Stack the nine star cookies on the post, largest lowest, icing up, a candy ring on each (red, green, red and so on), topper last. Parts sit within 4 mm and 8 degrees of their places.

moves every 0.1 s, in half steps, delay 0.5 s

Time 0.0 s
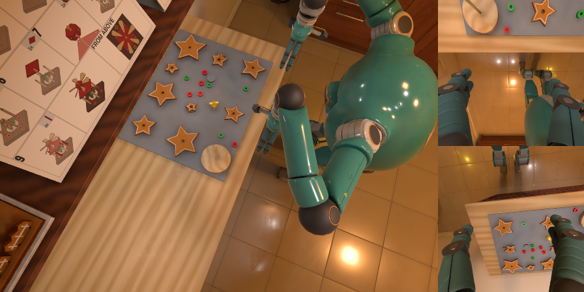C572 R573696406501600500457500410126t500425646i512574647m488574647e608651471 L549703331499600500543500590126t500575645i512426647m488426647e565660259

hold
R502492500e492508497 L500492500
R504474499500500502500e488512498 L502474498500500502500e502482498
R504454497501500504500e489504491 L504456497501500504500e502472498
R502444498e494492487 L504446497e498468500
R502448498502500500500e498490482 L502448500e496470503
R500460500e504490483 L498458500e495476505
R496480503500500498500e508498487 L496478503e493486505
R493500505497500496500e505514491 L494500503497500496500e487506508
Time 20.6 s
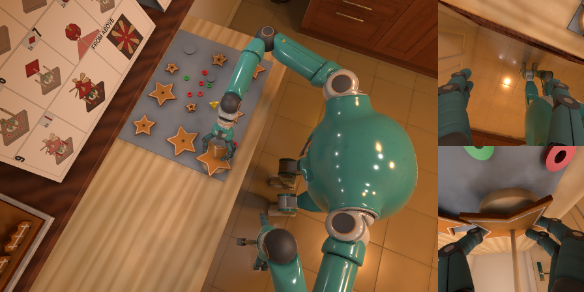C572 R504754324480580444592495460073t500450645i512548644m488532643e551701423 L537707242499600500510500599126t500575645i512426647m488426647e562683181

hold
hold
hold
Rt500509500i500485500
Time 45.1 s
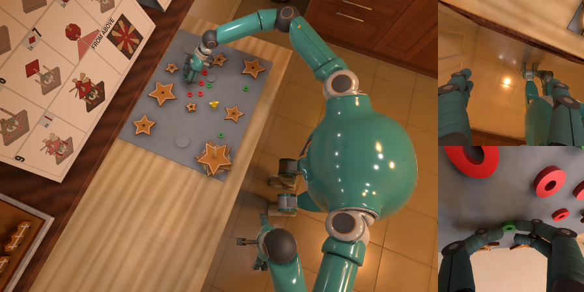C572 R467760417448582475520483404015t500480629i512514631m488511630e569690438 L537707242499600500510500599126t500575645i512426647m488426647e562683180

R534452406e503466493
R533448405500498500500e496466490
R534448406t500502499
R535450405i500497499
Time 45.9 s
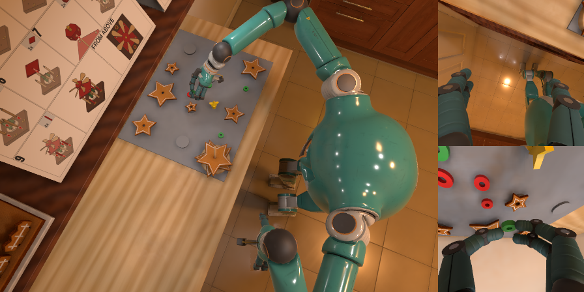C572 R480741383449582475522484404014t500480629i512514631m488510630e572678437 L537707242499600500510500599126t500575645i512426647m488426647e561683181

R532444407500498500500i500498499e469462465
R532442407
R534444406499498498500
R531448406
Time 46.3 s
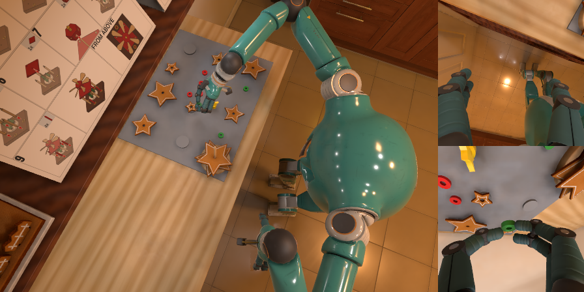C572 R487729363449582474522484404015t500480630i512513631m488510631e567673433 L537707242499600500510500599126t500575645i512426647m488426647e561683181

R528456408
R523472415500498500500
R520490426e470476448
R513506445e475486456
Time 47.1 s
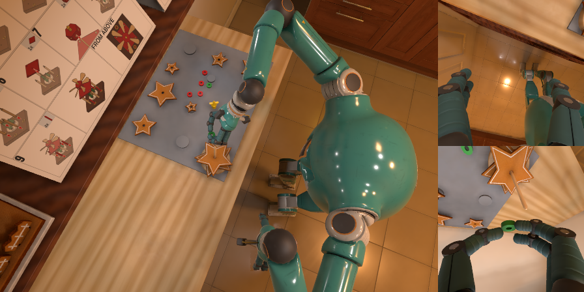C572 R499710325450582473524484404015t500480630i512513631m488511630e551660412 L537707242499600500510500599126t500575645i512426647m488426647e561683181

hold
R504512502
R508522502
R506526501
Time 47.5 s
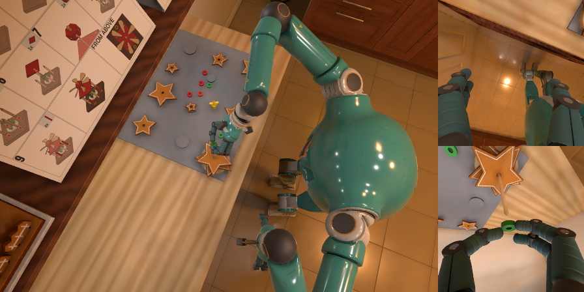C572 R500712319449582473524483404015t500480630i512513631m488511630e549660408 L537707242499600500510500599126t500575645i512426647m488426647e562683180

R501522502
R500528500
R500538500
R500556500
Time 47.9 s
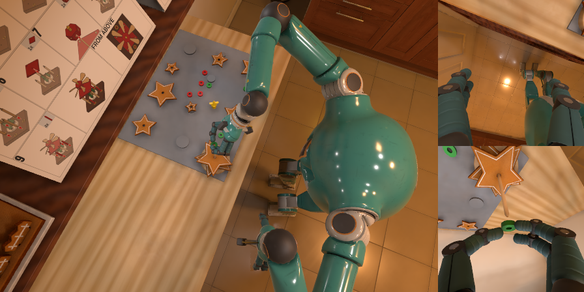C572 R501714320449582473524483404015t500480630i512513631m488511630e548661408 L537707242499600500510500599126t500575645i512426647m488426647e562683180

R498570501
R498584501e482538494
R498592501
R500586500
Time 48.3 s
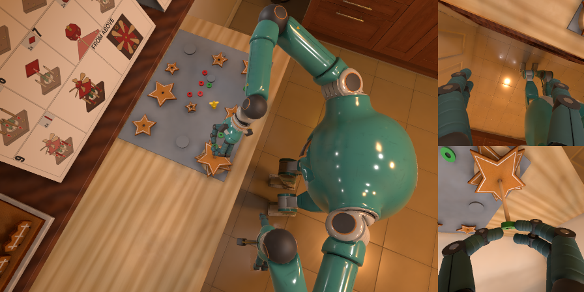C572 R501720320449582473524483404015t500480630i512513631m488511630e547664408 L537707242499600500510500599126t500575645i512426647m488426647e562683180

R500572500
R500550500
R500534500
R500518500
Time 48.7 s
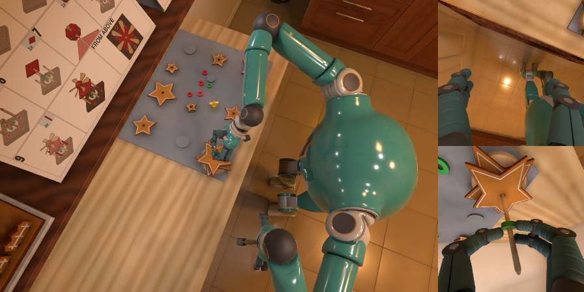C572 R501737320449582473524483404015t500480630i512514631m488511630e543672408 L537707242499600500510500599126t500575645i512426647m488426647e562683180

hold
hold
R500502500i500498499
Rt500501500i500499500
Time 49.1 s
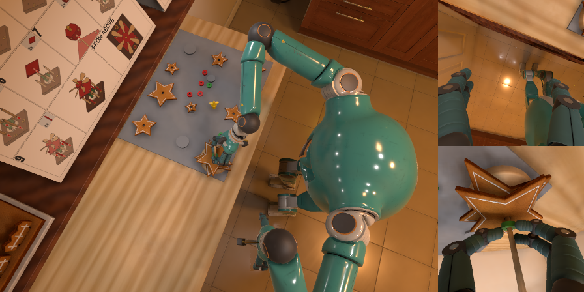C572 R501749320449582473524483404015t500480630i512514631m488511630e541680407 L537707242499600500510500599126t500575645i512426647m488426647e562683180

R500496500t500499500i500501500m500501500
R501488502t500497500i500502500m500503500
R511478503t500496500i500504500m500504500
R524470504t500492500i500510500m500512500
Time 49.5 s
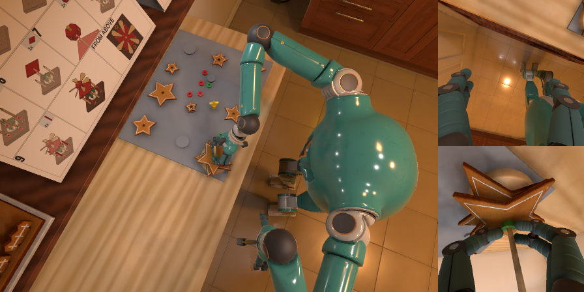C572 R501750320449582473524483404015t500480630i512514631m488511630e541681407 L537707242499600500510500599126t500575645i512426647m488426647e562683180

R539466506503502501500t500487501i500517499m500519500e509470504
R547466511t500486507i500523510m500525511e513464506
R541472529503504501500t500479515i500522514m500523515
R528478553501504502500t500474513i500527513m500528514
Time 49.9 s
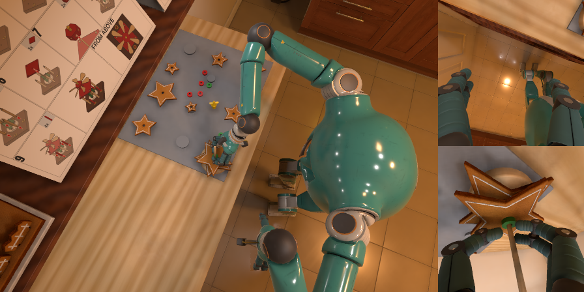C572 R502748320449582473524483404019t500478630i512515631m488513630e541680408 L537707242499600500510500599126t500575645i512426647m488426647e562683180

R509488579501504502500t500482508i500519507
R493490596503504501500
R477494604503506501500
R467498603504506502500t500498500
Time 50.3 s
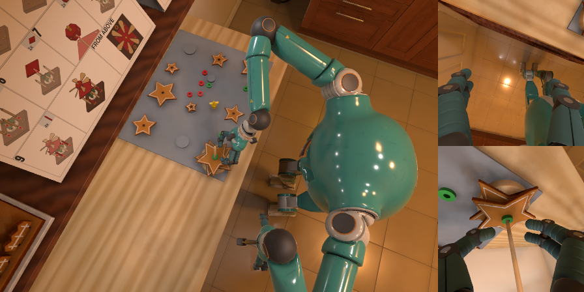C572 R511741323448582475523485404059t500461637i512538640m488537640e545673410 L537707242499600500510500599126t500575645i512426647m488426647e562683180

R455502598504504502500m500501500
R448504595503504501500e556498538
R441506591503504501500
R436508587504504502500
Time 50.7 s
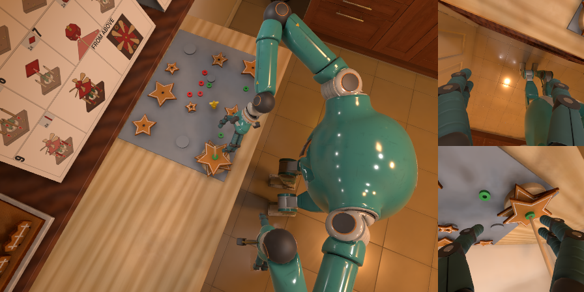C572 R509738345446581478519486403096t500443646i512557647m488556647e558672426 L537707242499600500510500599126t500575645i512426647m488426647e562683180

R430512581504506502500
R426512578
R420514573501504502500
R417518568502506503500
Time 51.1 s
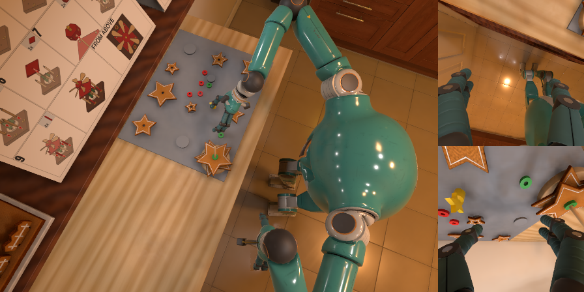C572 R499739363445581481517488402098t500442645i512557647m488557647e571673435 L537707242499600500510500599126t500575645i512426647m488426647e562683180

R413522561504506502500e465510482
R412522555504504502500
R409522547504504502500
R410528541504506502500
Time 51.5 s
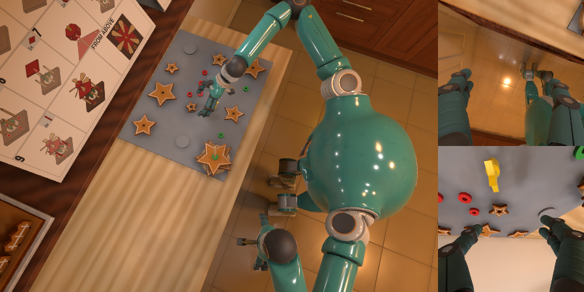C572 R483742380444581484514490401098t500442645i512557647m488557647e572675437 L537707242499600500510500599126t500575645i512426647m488426647e562683181

R420526531502506503500
R432526523502506503500
R451522516
R465518512
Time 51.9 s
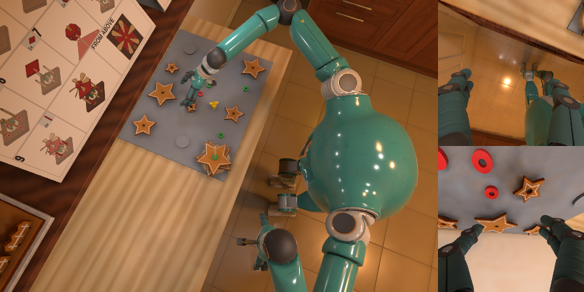C572 R464747392442581488511492401098t500442645i512557647m488557647e563679432 L537707242499600500510500599126t500575645i512426647m488426647e562683180

R481510507
hold
hold
hold
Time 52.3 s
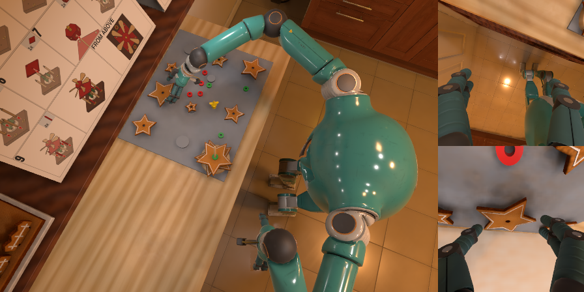C572 R449752398441580491508494400098t500442645i512557647m488557647e553686425 L537707242499600500510500599126t500575645i512426647m488426647e562683180

R502514499t500509500i500492500m500492500e499498498
R502526499500502500500t500513500i500488500m500488500
R502524499i500488500m500488500
R500514500i500488494m500488494
